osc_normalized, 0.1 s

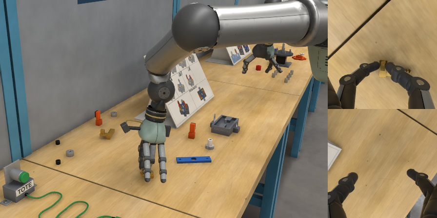R 498 -347 155, 30 -25 -92, -63 -77 0, 90, tips 0 -55 145, 23 103 129, 0 53 147, -23 103 129. L 430 470 40, 5 23 -97, 85 -52 -8, 9, tips 0 14 144, 23 -102 129, 0 -12 146, -23 -102 129. Base. Camera -223 1203 619, 58 -72 -37, -77 -64 4

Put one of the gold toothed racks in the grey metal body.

[0.000, 0.000, 0.000, 0.000, 0.000, 0.000, -0.42, 0.000, 0.000, 0.000, 0.000, 0.000, 0.000, 0.000, 0.000, 0.000, 0.000, 0.000, 0.000, 0.000, 0.000, 0.000, 0.000, 0.000, 0.000, 0.97, 0.000, -0.006, 0.000, 0.000, 0.000, 0.000, 0.000, 0.007, 0.000, 0.000, 0.000, 0.000, 0.000, 0.000, 0.000]
